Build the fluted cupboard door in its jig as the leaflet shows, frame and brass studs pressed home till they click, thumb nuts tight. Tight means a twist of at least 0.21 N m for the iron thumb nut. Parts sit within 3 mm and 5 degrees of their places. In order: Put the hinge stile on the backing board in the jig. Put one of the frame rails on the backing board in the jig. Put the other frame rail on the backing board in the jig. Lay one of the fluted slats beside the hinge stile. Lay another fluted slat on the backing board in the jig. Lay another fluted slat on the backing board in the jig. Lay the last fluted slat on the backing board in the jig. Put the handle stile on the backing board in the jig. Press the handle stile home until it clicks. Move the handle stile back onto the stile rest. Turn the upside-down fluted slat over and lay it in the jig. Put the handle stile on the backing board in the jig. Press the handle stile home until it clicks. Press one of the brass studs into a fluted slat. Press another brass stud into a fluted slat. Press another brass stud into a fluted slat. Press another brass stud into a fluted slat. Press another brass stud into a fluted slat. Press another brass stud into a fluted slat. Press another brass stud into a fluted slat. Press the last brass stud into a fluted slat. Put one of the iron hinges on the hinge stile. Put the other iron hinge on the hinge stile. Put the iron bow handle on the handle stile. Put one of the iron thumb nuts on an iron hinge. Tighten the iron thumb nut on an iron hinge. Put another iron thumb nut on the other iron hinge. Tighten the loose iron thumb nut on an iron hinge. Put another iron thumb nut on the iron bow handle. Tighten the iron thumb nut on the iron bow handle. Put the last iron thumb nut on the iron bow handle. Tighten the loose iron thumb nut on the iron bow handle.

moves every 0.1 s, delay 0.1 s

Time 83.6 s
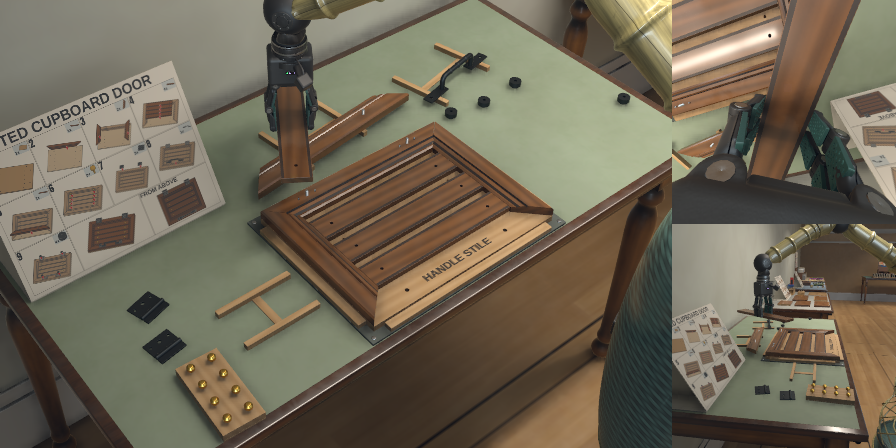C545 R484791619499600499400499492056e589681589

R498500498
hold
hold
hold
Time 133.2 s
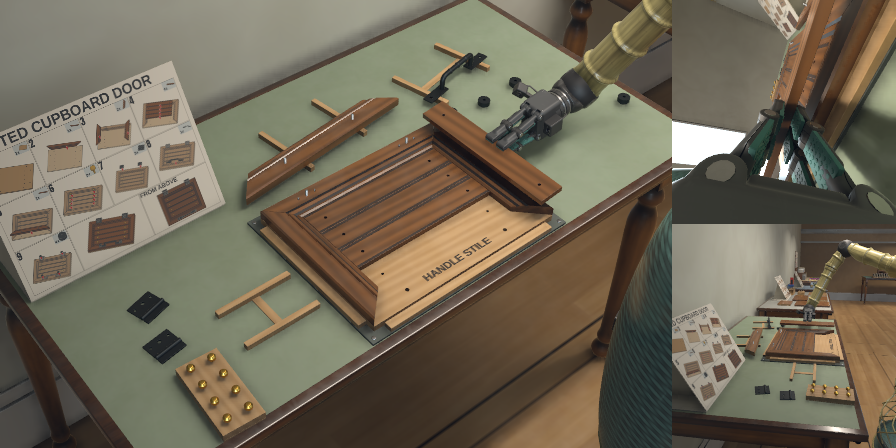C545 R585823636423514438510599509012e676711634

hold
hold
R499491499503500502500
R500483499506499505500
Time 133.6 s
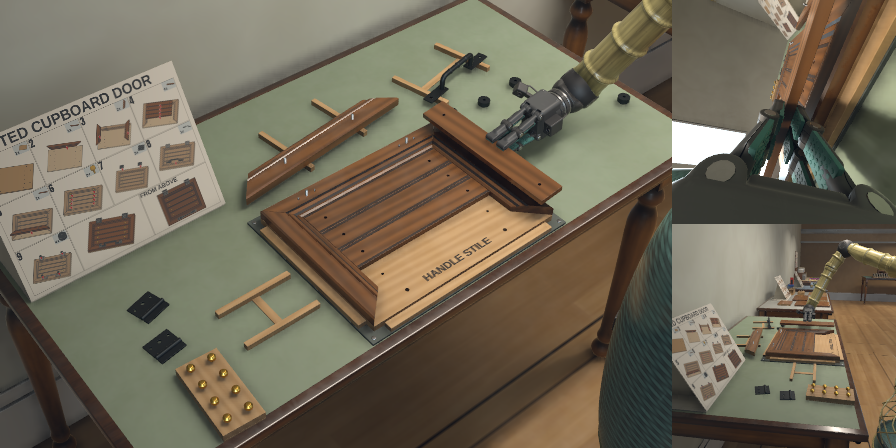C545 R584821636423514438509599511012e677710634

R500478499508499507500
R500478499509498507500
R499478499510498508500
R499476500511498510500
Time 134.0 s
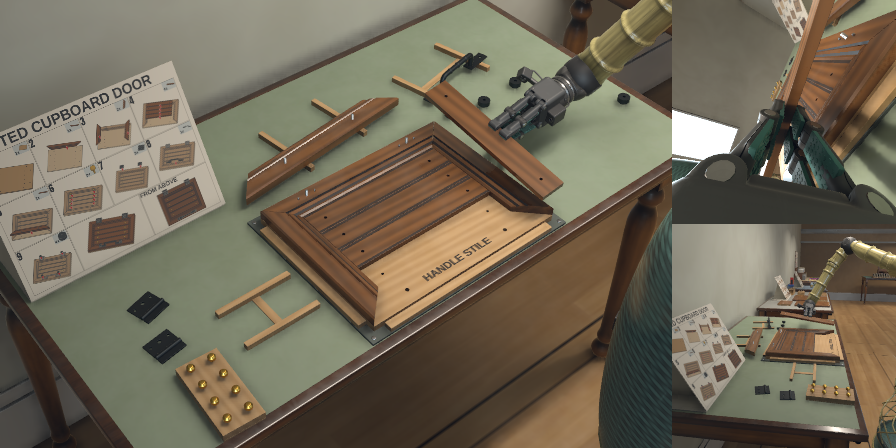C545 R585812636423514438498597525012e684704631

R500473500513497511500
R500471499515497513500
R499470499516497514500
R500468499518496516500
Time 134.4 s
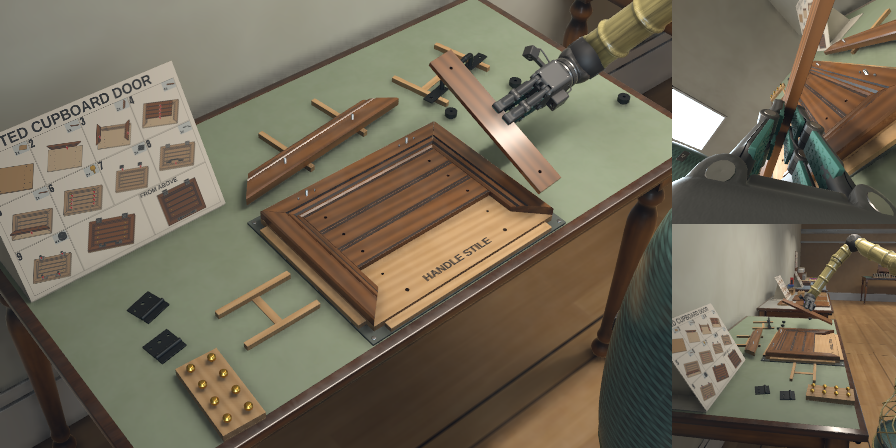C545 R585800636422514438479587545012e693700628

R500467499521496518500e532498491
R499468499523496519500e534502491
R500470500524496520500
R499473500526495522500
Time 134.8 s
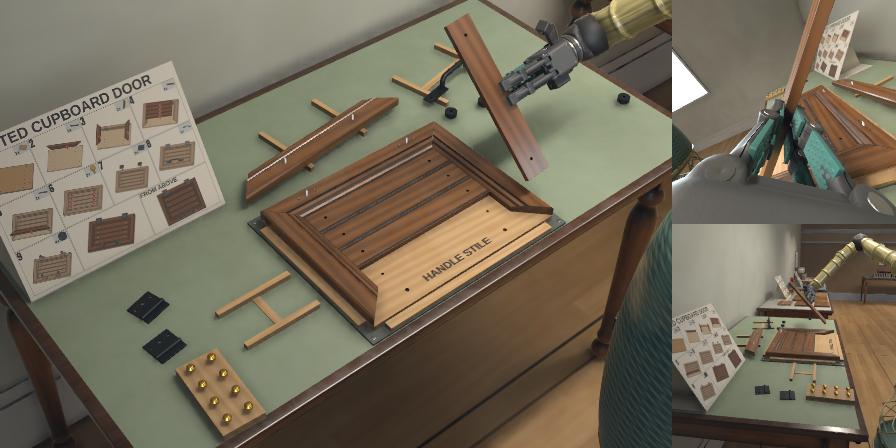C545 R585787636422514439456557569012e707700624

R499479499527494523500
R500484499528495524500
R500491500528495525500
R500498500529495525500
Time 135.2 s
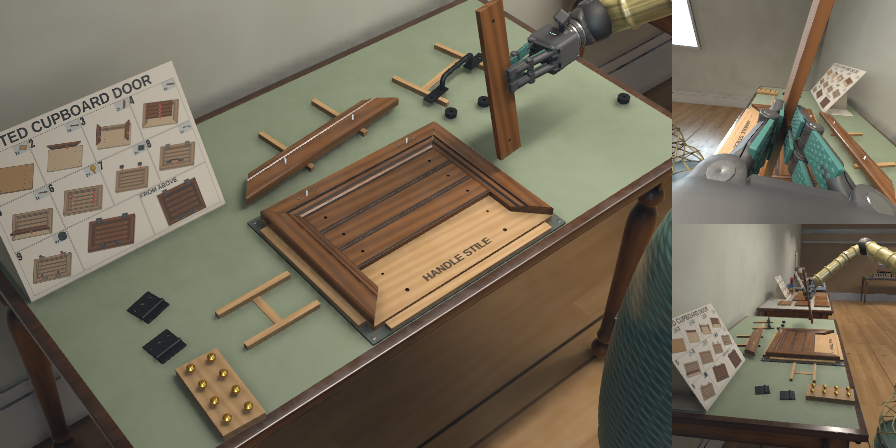C545 R585780636422513438438504578012e719709623

R500507499529495524500
R499513499528495523500
R500519499527495523500
R500524499526496522500
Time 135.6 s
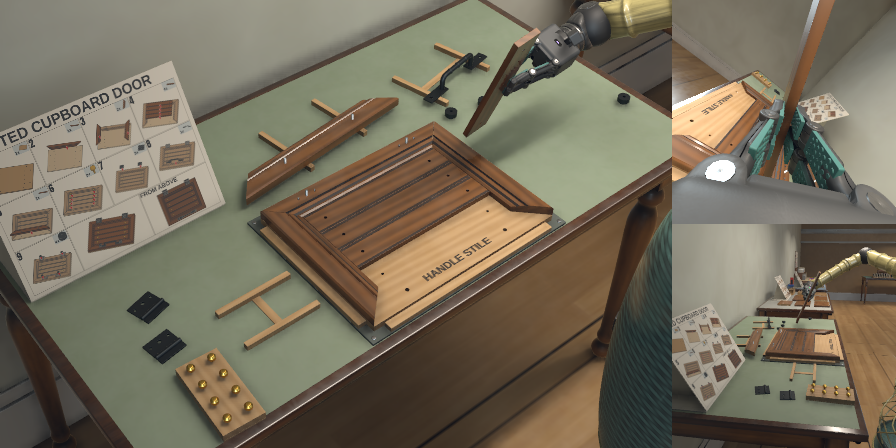C545 R584785636423513438441449563012e726725624

R500529499525496521500
R500531500524496519500
R499532500522497517500
R499531498520497516500
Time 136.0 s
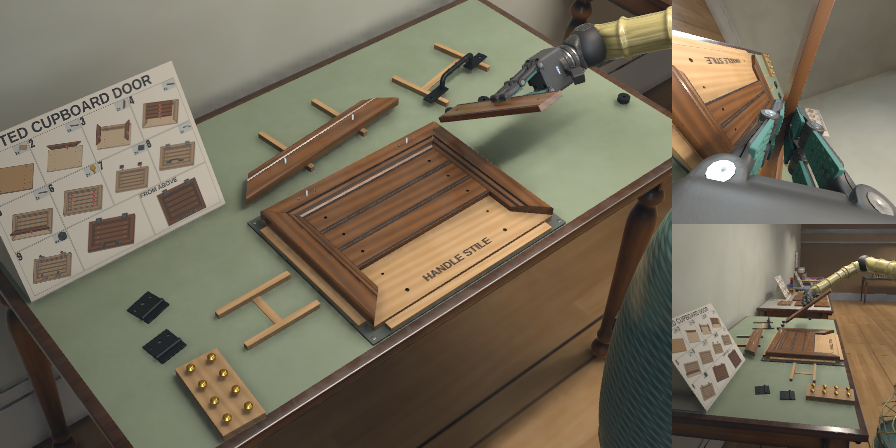C545 R585799636422513438459416534012e725735626

R500529498518497514500
R500528499516497513500
R500526499514498511500
R500525499512498510500
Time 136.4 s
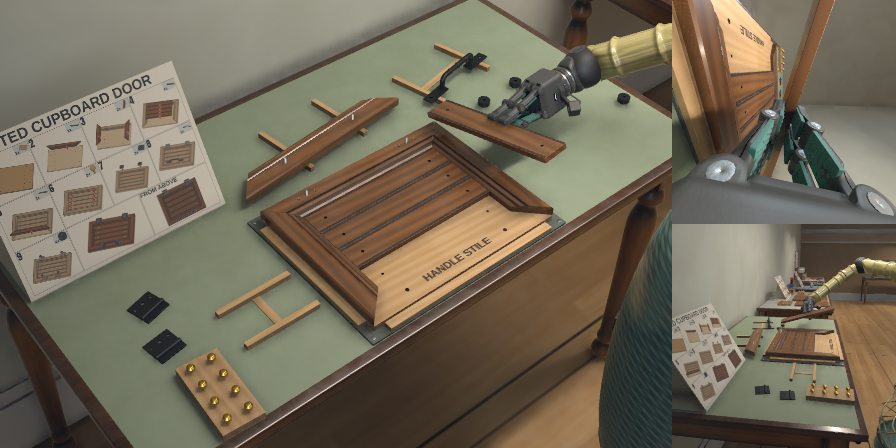C545 R585812636423513438476404510012e720738629

R500522499510498508500
R500520500509499507500
R500519499508499507500
R500517499507499506500
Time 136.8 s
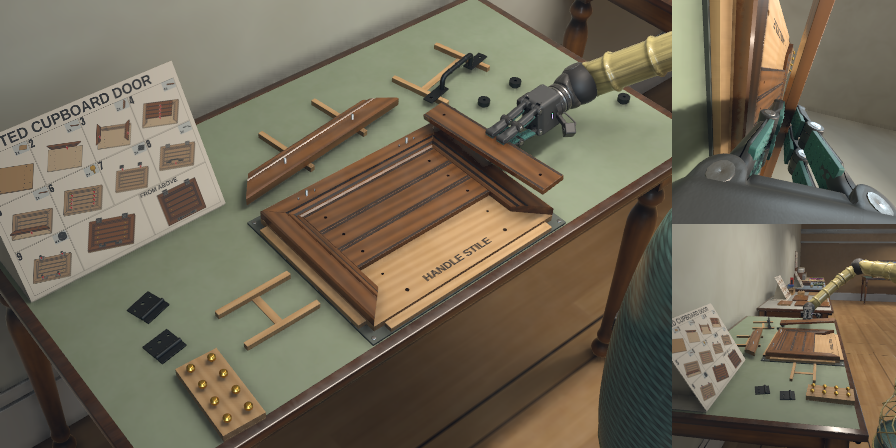C545 R585821636423513438487401496012e716741631

R499511499
hold
R500499499501500500500
hold
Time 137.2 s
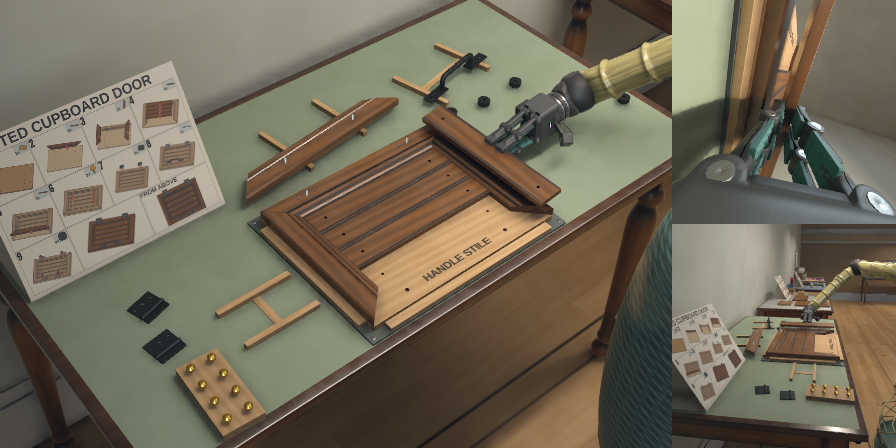C545 R584824636422513438490401492012e714741632

R500499499
hold
R500500499
R500503499
R500506499
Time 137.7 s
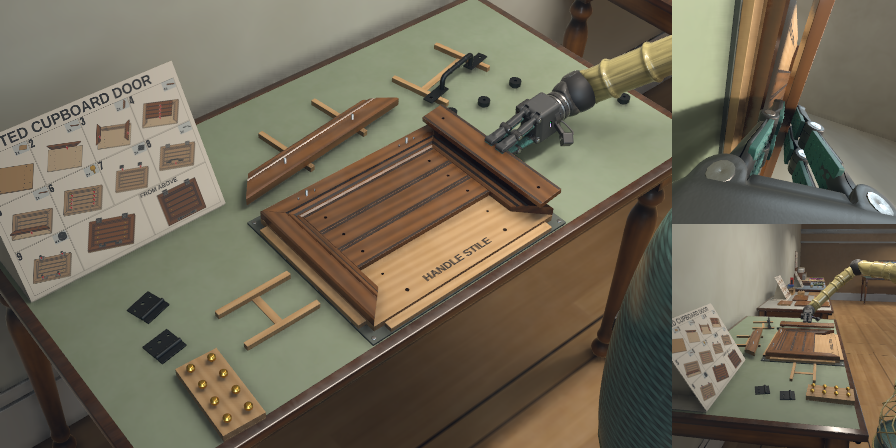C545 R584825636423513438490401491012e714741632

R500507499
R500506499
R500505499
R500504500
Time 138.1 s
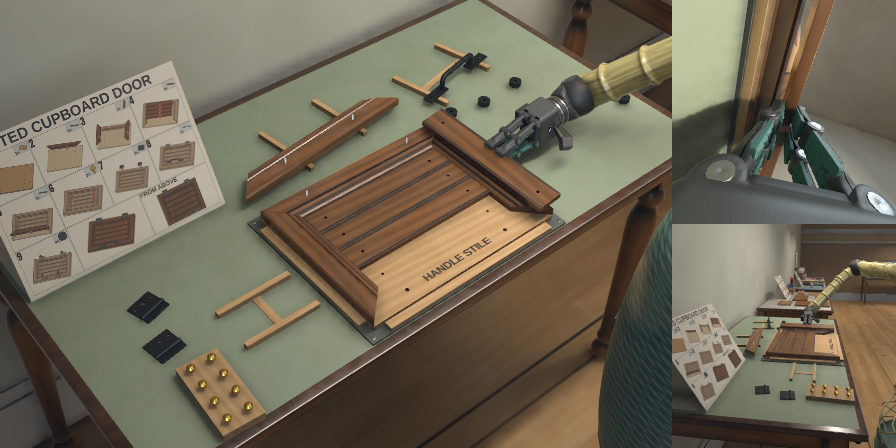C545 R585828635423513438490401491012e712742632

R500502500
R500501499501500500510
R500501499500500500507
hold
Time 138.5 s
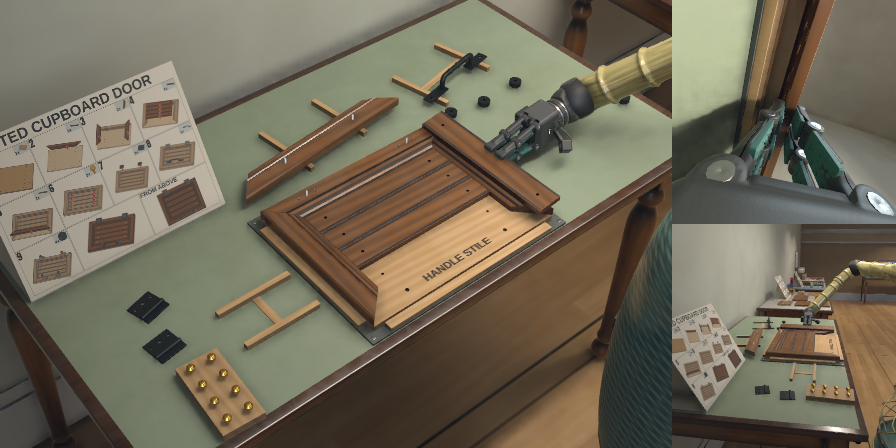C545 R585829635423513438490401491017e711742633

hold
R499499499501500499516
hold
R500499499500500500500
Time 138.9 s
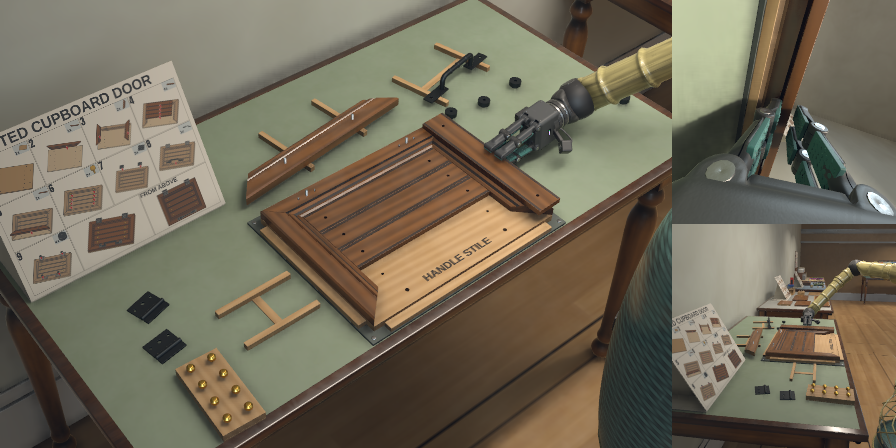C545 R585829635423514438490401491024e711742633

R500500500
R501500501
R508498506
R516495512501500499500
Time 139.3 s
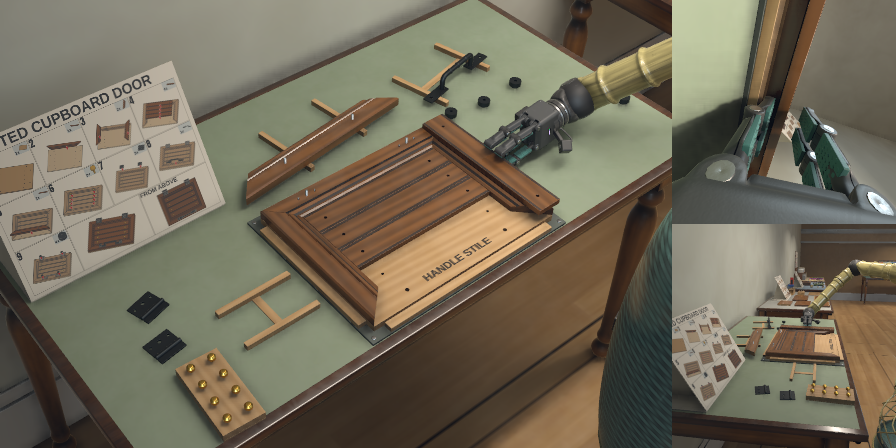C545 R585829636423514438490401491035e712742632

R518490514505500494500e526500490
R516485511509499489533e537505485
R508482505513499485500e538507483
R499484499515500482500e527506487
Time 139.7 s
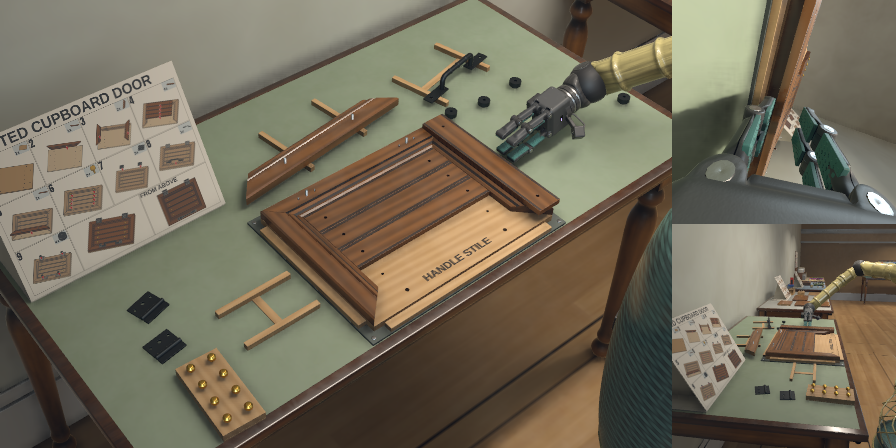C545 R593825642425528440479404482049e726744626

R493486495516500481500e515499492
R491488493516500481500e505491497
R490489491516500480500
R489491490516500480500
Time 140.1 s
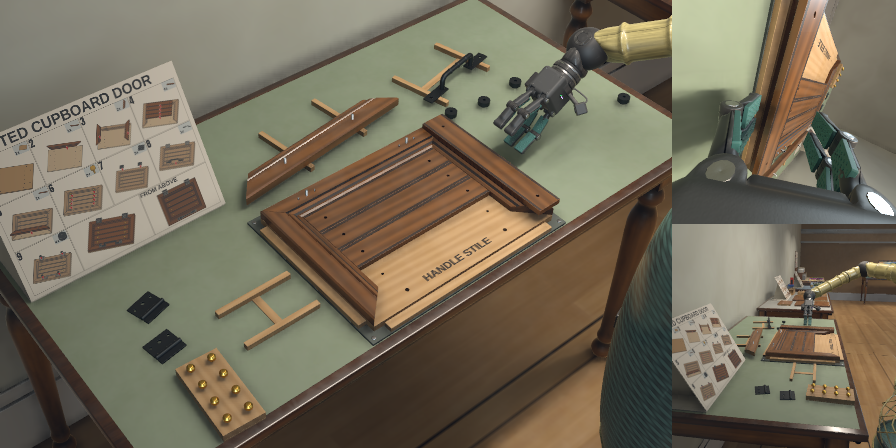C545 R590819640438560450454420462068e729740625

R488493491516500481500
R489496491516500481500
R490497491516500481500
R491498491516500481500
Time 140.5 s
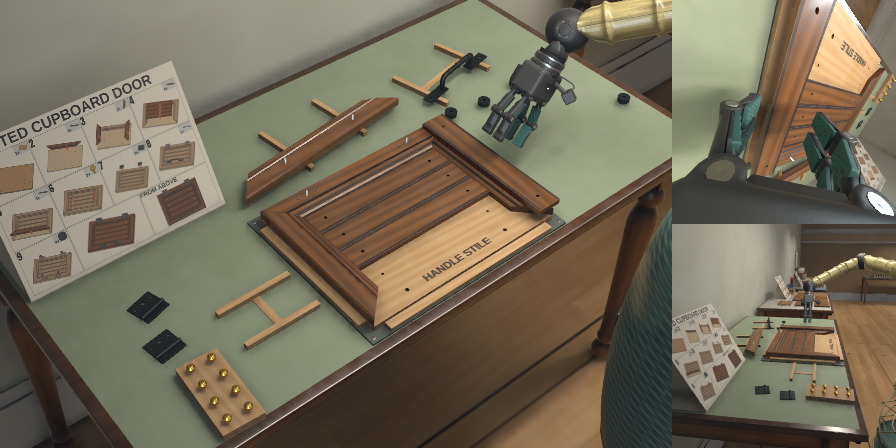C545 R586817636459585467434448446068e715720628

R491500492515500482500
R491502493514500483500
R492503494512500484500e440453494
R493503495511500486500e442461491
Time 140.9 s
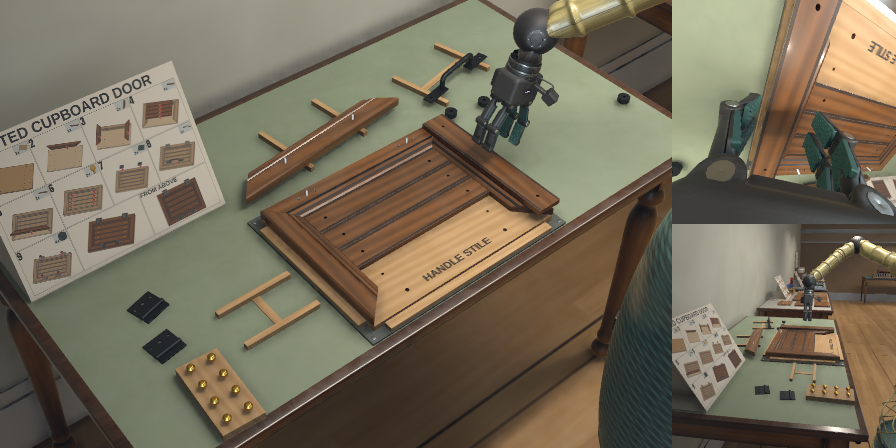C545 R581817632484598488424480438068e690696627

R493502495509500489500e451469491
R494500495507500492500e465480493
R498500497504500495500e480489496
hold
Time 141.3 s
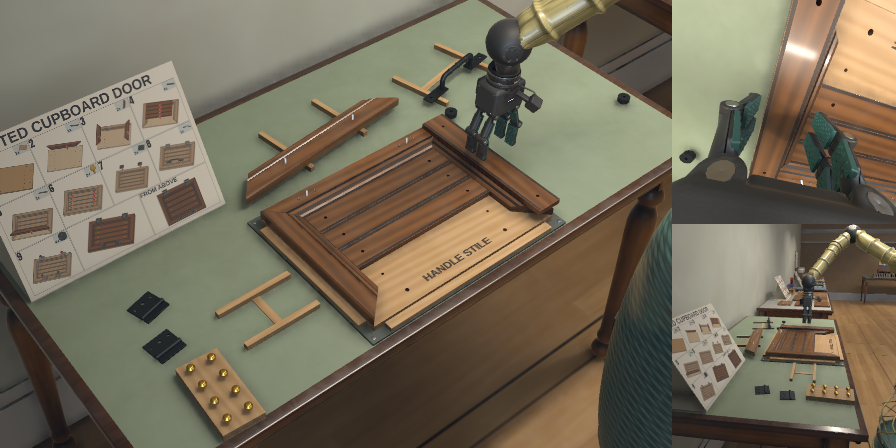C545 R579818631499600500422499437068e674687624

R500500500
hold
hold
hold
